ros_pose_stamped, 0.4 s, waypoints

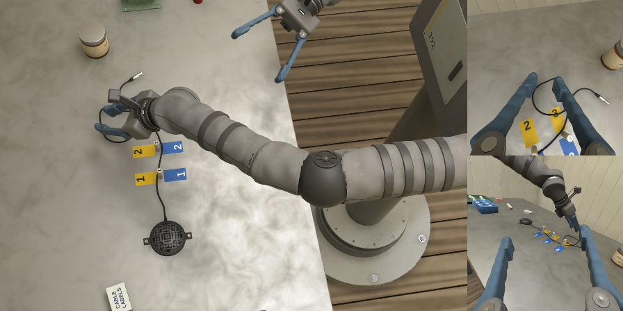R 449 -120 162, 74 67 -7, 64 -67 37, 124. L 802 -40 76, 65 -33 -69, -45 -89 1, 30. Camera 646 578 1271, -9 -38 -92, -99 13 4
right_pose: {position: {x: 0.4489, y: -0.1204, z: 0.1619}, orientation: {x: -0.621, y: -0.386, z: -0.671, w: 0.121}}
right_gripper: {position: 0.1240}
left_pose: {position: {x: 0.8024, y: -0.0396, z: 0.0758}, orientation: {x: 0.895, y: -0.208, z: 0.383, w: 0.095}}
left_gripper: {position: 0.0300}

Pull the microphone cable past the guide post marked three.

right_pose: {position: {x: 0.4489, y: -0.1205, z: 0.1619}, orientation: {x: -0.621, y: -0.386, z: -0.671, w: 0.121}}
left_pose: {position: {x: 0.8044, y: -0.0127, z: 0.0631}, orientation: {x: 0.918, y: -0.135, z: 0.370, w: 0.054}}
